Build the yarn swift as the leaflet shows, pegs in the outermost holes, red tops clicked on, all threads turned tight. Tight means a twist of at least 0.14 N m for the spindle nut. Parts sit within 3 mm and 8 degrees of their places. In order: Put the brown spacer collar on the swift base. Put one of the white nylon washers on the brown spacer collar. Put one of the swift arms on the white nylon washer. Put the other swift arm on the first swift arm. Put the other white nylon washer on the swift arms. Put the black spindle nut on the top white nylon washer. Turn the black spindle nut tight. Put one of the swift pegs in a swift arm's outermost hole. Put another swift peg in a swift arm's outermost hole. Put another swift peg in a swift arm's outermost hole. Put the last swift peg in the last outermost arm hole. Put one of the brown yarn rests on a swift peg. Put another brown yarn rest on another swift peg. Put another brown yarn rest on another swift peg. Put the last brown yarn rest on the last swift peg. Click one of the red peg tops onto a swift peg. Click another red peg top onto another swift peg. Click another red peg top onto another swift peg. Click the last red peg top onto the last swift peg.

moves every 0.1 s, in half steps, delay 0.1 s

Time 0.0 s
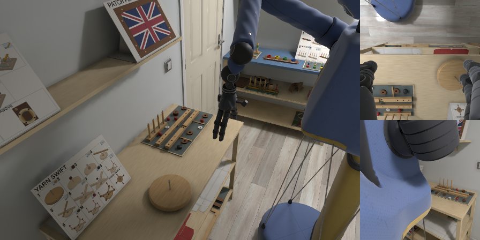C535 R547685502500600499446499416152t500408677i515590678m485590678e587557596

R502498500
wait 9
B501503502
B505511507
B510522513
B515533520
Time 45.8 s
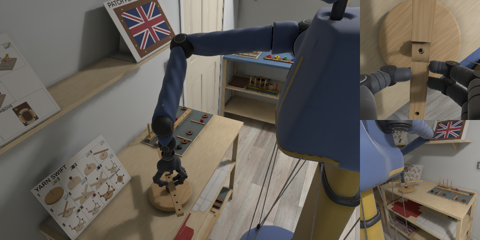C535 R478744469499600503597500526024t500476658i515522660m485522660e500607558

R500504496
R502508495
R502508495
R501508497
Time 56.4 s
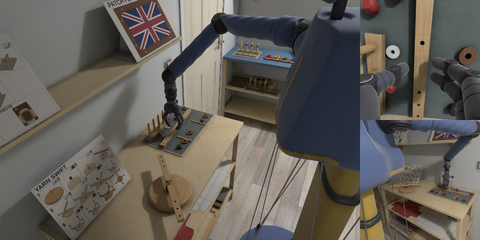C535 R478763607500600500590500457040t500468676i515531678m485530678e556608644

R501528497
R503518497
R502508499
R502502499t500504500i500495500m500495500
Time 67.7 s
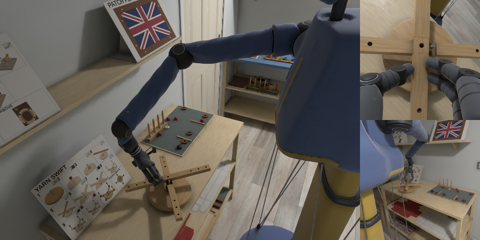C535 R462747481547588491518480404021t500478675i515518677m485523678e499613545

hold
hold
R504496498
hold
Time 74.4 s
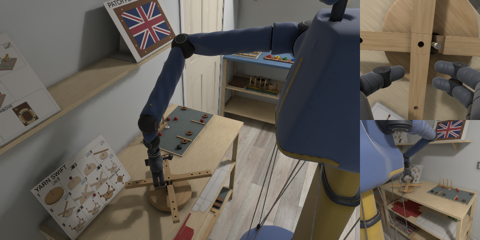C535 R463752480502600499517499401044t500466662i515533660m485532660e502609564

Rt500500497
R501498497501500502500t500499497i500499500m500499500
R501498497t500506496i500495498m500495498
Rt500499499i500501500m500500501
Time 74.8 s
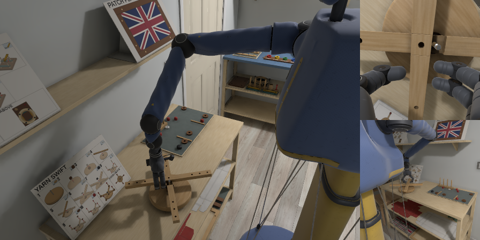C535 R463753481500600500517500401042t500466660i515530660m485530659e502609564

Rt500500498m500502501
hold
hold
hold
R504502498501504502500t500502500i500499500m500499500
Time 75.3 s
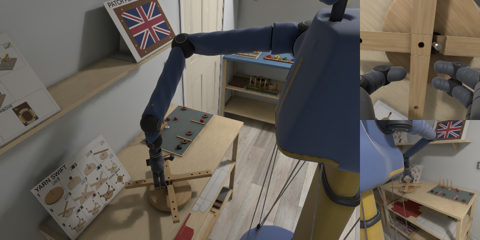C535 R463753481500600500516500401043t500466658i515532660m485532660e502609565

R504506500t500504499i500497499m500497499
R504506500500504500500t500502500i500499500m500499500
Rt500505499i500497499m500497499
R502500499t500502501i500497501m500497501
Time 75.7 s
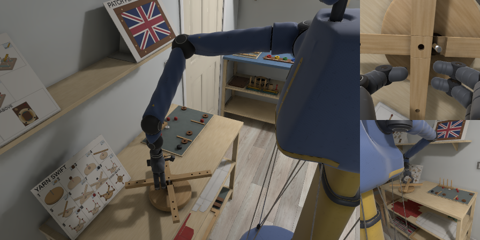C535 R464754481500600500514500401037t500470658i515530659m485530660e502610565

Rt500504500i500496500m500495500
Rt500503501i500496501
Rt500503500i500495500m500495500
Ri500495500m500495500
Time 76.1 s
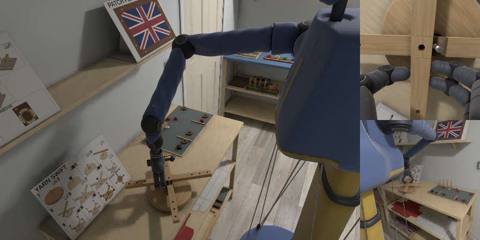C535 R464754481500600500514500401029t500473659i515525660m485525660e502610565

Rt500503500i500495500m500495500
Rt500499500i500499500m500499500
Rt500505497i500495498m500496498
Rt500511493i500491495m500491495
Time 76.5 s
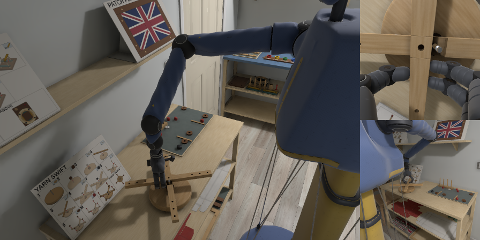C535 R464754481500600500514500401027t500473659i515523660m485523660e502610565

Rt500516492i500488494m500488494
Rt500514493
Rt500515494i500487495m500487495
hold
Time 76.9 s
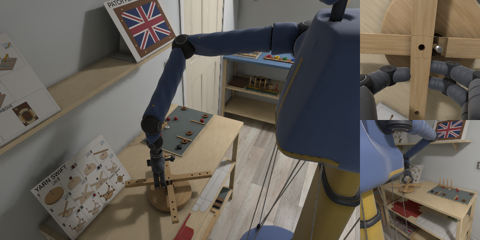C535 R464754481500600500514500401024t500476657i515522659m485522659e502611565

hold
R501494497t500514493i500487494
R501490497
R501486497
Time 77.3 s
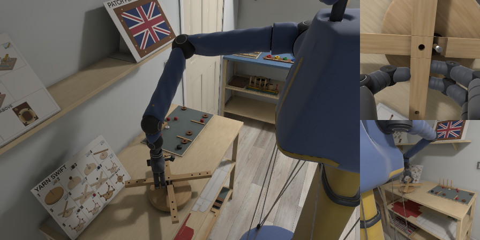C535 R464754481500600500514500401024t500476658i515522660m485522659e502610565

R501484497
R501480497
R501478497
R502476499
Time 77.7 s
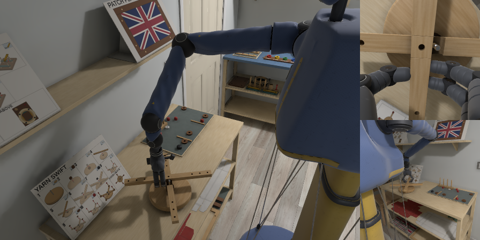C535 R464750481499600500514500401024t500476658i515522660m485522660e502608566

R504480498
R503484497
R501488497
R501492497
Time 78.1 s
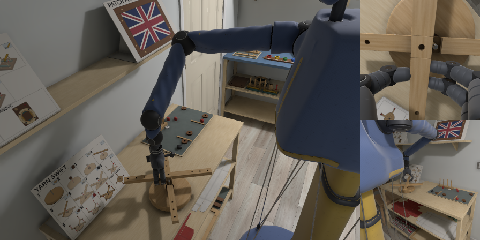C535 R464747481500600500514500401024t500476658i515522660m485522660e502606567

hold
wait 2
R503498481498498495500
R504500465494494492500e495512478
R506502465495496493500e495512478
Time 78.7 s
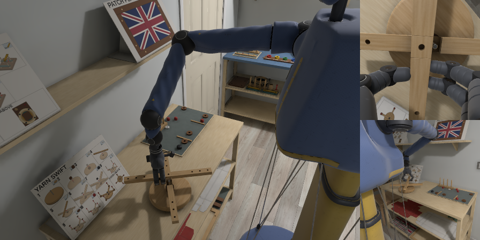C535 R464747478503600498516497401024t500476658i515522660m485522660e502607565

R506502478497498497500e499506487
R505500491
R503498497
hold
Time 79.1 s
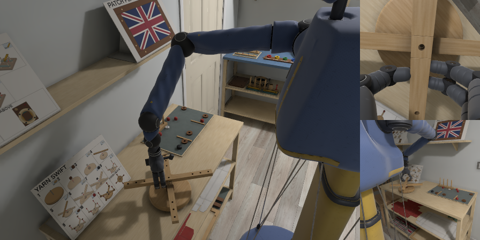C535 R465748475504600496517495401024t500476658i515522660m485522660e501608564

hold
hold
hold
R501500497
R502502495
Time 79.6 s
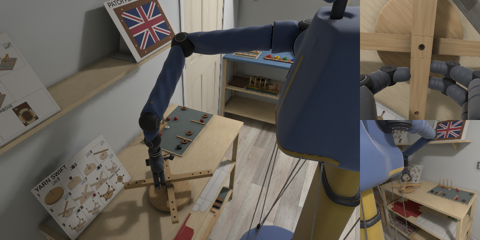C535 R465748475504600496517495401024t500476658i515522660m485522660e501608564

R502506495
R500508496
R501508497
R501508497
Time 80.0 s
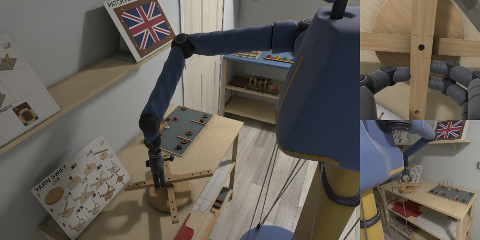C535 R465751475504600496517495401024t500476658i515522660m485522660e501609563

hold
hold
hold
R502504499503502501500t500514494i500486493
R502510499504502500500
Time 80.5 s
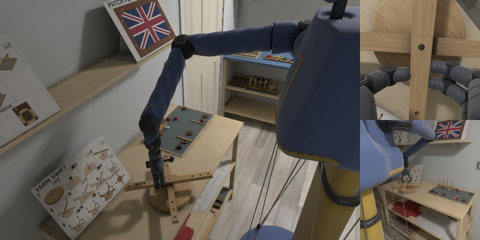C535 R465751475504600496517495401024t500476658i515522660m485522660e501610562

R501512497
R501508497
R501506497
R501506497
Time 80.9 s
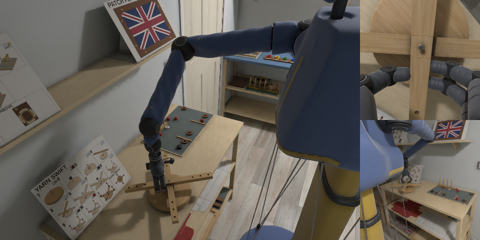C535 R465754475504600498516497401024t500476658i515522660m485522660e501612561

R501506497
R502508499
R502510499
R501510497
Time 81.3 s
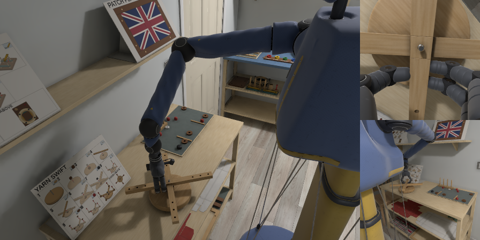C535 R465755475504600497516497401024t500475658i515522659m485522659e501613561

hold
hold
R500506500
hold
R500498500
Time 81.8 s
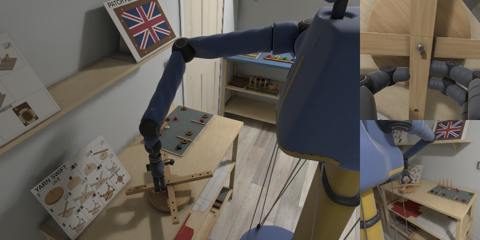C535 R465756475504600497516497401024t500475658i515521658m485521659e501613561

R500490500
R501484497
R501482497
R501486497
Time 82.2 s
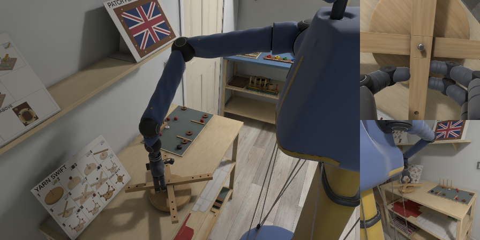C535 R465753475503600498516497401024t500475658i515522659m485521659e501612561

hold
hold
R501496497
hold
R503502497506502499500
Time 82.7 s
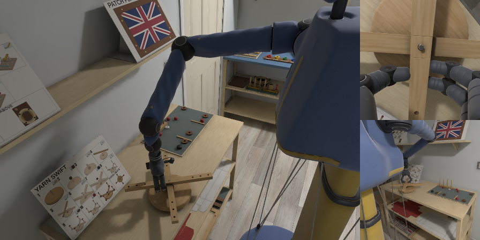C535 R465753475503600498516497401024t500475658i515522659m485521659e501611561

R503506497511502500500
R502508495
R501506497504500500500e496502482
R502508499e498504486
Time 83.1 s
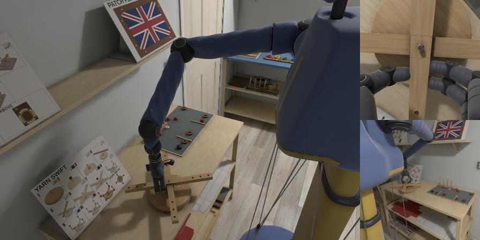C535 R465755475503600502515502401024t500475658i515521659m485521659e500612557

R502508499
R502510499
R502512499
Rt500515493i500488496
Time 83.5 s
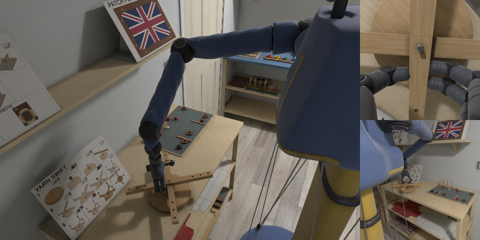C535 R465756475504600502515502401024t500475658i515521658m485521659e500612556

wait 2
R501500497
R501490497
R501486497
R502482499
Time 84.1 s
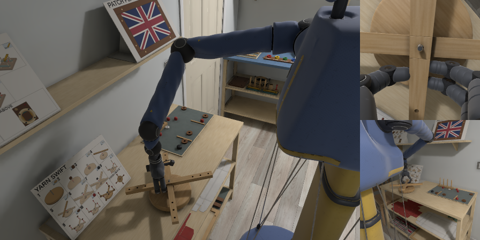C535 R465755475504600502515502401024t500475658i515521659m485521659e500611556

hold
hold
R503496497
hold
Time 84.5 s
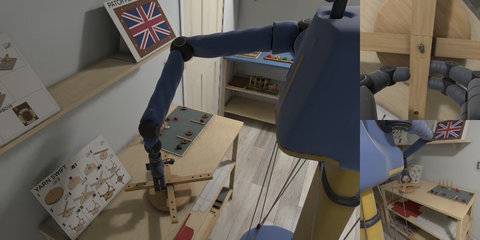C535 R465753475503600503515502401024t500475658i515521660m485521659e500610557

R501498497
R501502497497502499500
R501506497495502498500
R502508499
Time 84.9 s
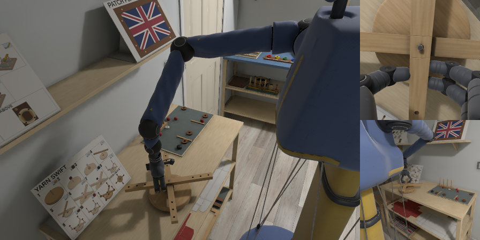C535 R465754475504600500514500401024t500475658i515521660m485521659e501611558

R502508499
R501506497
R501508497
R501510497
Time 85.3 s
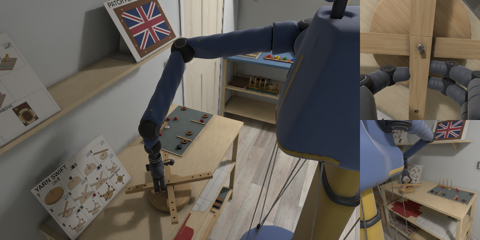C535 R465755475504600500514499401024t500475658i515521659m485521659e501613558

R501510497
hold
hold
R500500500
R502490499
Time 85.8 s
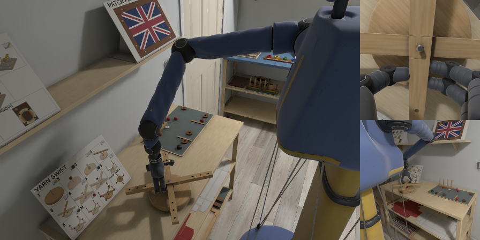C535 R465756475504600500514499401024t500475658i515521659m485521659e501613559

R501486497
R501482497
hold
hold
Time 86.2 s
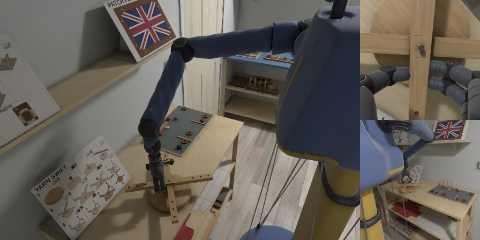C535 R465753475504600500514500401024t500475659i515521660m485521659e501611559

hold
R501496497
Rt500516491i500488493
R501502497
R501506497497500499500
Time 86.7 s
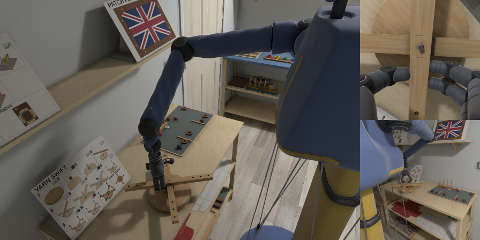C535 R465753475504600500514500401024t500475658i515521660m485521659e501612559

R501508497e499506498
R501506497
R501506497
R501508497
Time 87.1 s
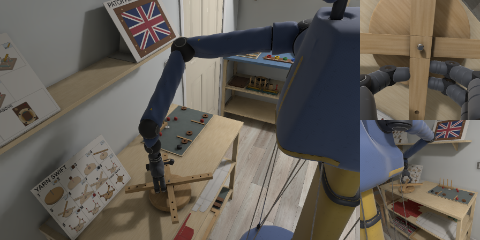C535 R465755475504600499514498401024t500475658i515521659m485521659e501612559

R501510497
R501510497
hold
hold
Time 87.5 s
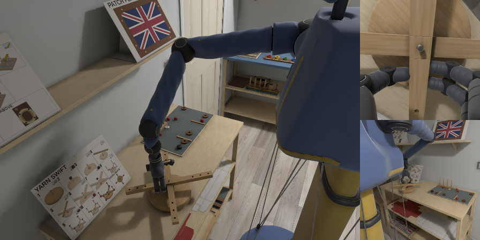C535 R465756475504600498515498401024t500475658i515521658m485521659e501613559

R501498497t500515493i500488497
R501490497
R501486497
R501484497
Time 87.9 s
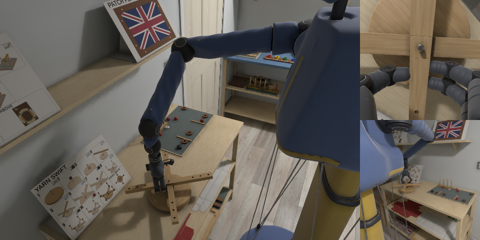C535 R465754475504600499514498401024t500475658i515521660m485521659e501612560

R501486497
hold
Ri500488493
hold
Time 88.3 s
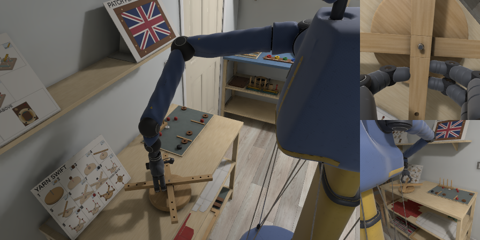C535 R465753475504600499514498401024t500475658i515521660m485521659e501611560

hold
R501498497498500496500
R502500499496500495500
R502500499496502495500
